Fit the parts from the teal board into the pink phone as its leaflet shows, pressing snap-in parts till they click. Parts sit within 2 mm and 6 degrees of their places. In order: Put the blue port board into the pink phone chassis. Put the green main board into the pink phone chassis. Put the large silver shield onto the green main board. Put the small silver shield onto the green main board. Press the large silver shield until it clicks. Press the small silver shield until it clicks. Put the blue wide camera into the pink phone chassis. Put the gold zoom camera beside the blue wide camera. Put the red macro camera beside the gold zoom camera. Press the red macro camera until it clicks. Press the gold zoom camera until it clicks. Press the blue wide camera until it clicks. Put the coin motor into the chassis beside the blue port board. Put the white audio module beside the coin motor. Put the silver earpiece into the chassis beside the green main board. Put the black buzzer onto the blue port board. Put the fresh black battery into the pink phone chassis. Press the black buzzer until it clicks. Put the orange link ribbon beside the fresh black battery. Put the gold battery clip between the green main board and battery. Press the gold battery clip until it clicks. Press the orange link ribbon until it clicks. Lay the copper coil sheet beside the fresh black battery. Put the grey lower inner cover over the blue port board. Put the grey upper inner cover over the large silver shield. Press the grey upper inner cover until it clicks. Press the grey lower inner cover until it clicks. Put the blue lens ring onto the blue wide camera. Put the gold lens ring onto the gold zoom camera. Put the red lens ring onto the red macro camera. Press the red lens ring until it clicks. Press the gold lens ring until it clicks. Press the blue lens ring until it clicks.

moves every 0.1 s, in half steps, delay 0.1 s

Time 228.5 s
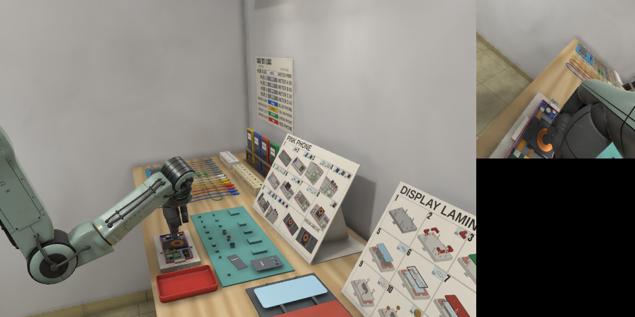C517 R447636516505600502468500595000t528555597i523558649m508552590r487548582e389610448

R500500493520500509500i500497499
R501502490526500512500i500497499
R500502488529500513500i500499500
R500502488529502513500i500501500
R501502490529502513500i500501500
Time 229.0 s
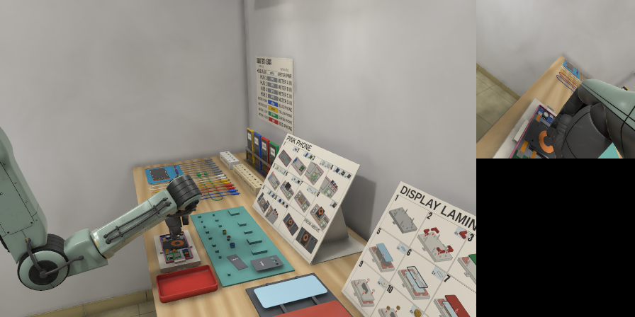C517 R447636515495597524470475592000t527553596i523558649m508552590r487548580e387611444

R502504492526500512500
R502506492522500510500i500498500
R501506495519500508500
R499504498510500505500i500498500
R500500500i500501500
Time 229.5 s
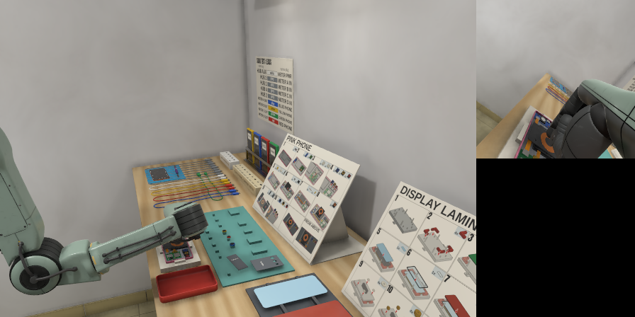C517 R446636514486588545473453584000t527553596i523556648m508552590r487548580e386611441

hold
hold
R500502500i500502501
R500506500
R500510500
R500510500i499500500
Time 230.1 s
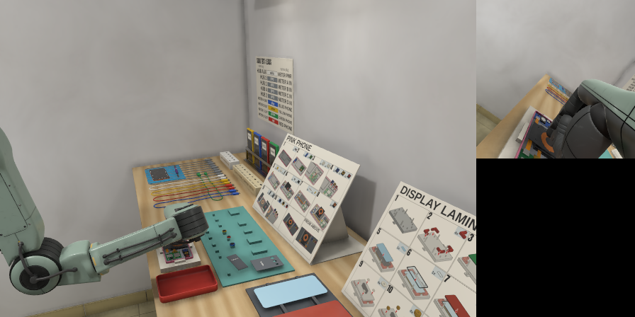C517 R446637514486588545474453584000t527553597i524557649m508552590r487548580e386611441

R500508500
R500506500
R500506500
hold
hold
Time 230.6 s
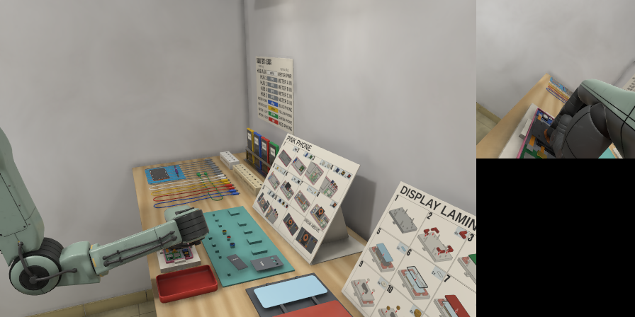C517 R447639514486588545474453584000t527553596i523558649m508552590r487548580e386611441

R498502501
R498502504
hold
R498502504
R499502505
R499502505
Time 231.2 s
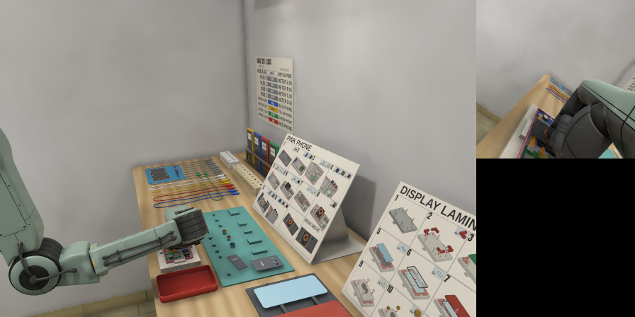C517 R446639514486588545474453584000t527553596i523558649m508552590r487548580e385611441

hold
R498498501
R500492500
R500486500499500498500
R501484502493500497500
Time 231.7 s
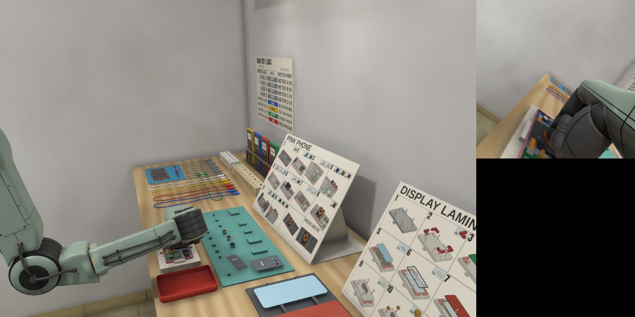C517 R446639515486588545474453584000t527553596i523558649m508552590r487548580e385611441

R499486503485500495500
R500484504477500493500
R502482503472500491500
R504484502472500491500
R507486503472500491500
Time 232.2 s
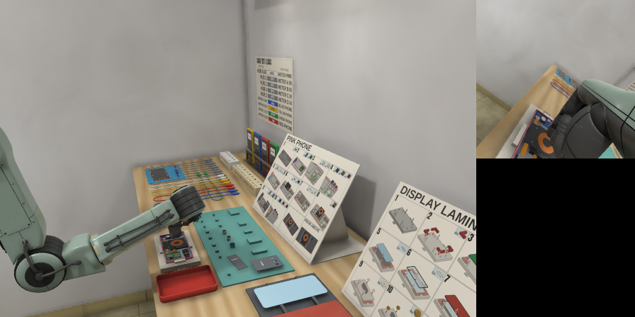C517 R446635515491595529472469591000t527553596i523558649m508552590r487548580e387611443

R511490503474500492500
R511496503477500493500
R511498503480500493500
R508500502485500495500
R505500501492498498500
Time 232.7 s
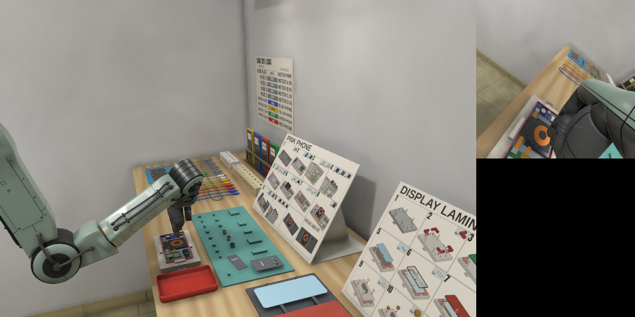C517 R449633515498600506470494595000t527553596i523558649m508552590r487548580e393609448

hold
R500498500500500500500
hold
Ri500501500
Rt500500509i499510503
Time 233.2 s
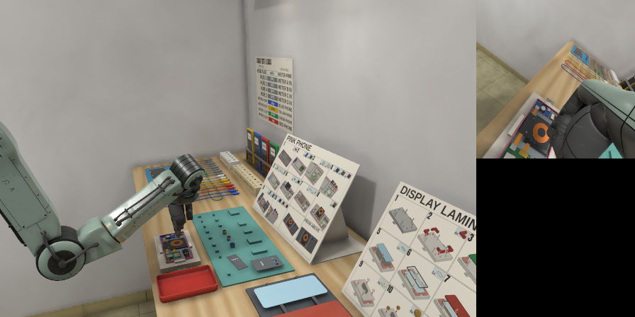C517 R450633515499600502470497595000t527553596i523558649m508552590r487548580e394608449

Rt498491534i497532505
Rt494464550i496550503
Rt494442540i498555497
Rt495445516i499539494
Rt498470500
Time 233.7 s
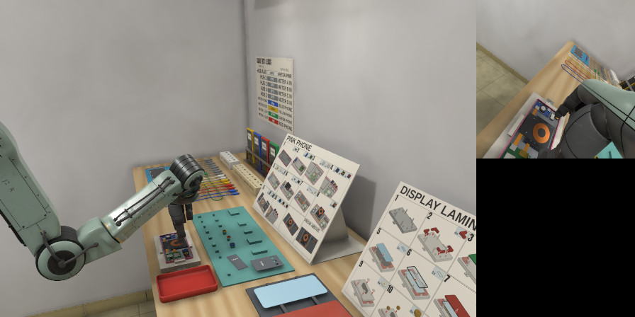C517 R450633515499600502470497595056t521508650i520613652m508552590r487548580e394608449

Rt499487497
hold
hold
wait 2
R507496496500508500500t500508501i500498500
R515492491500516500500t500512501i500495500
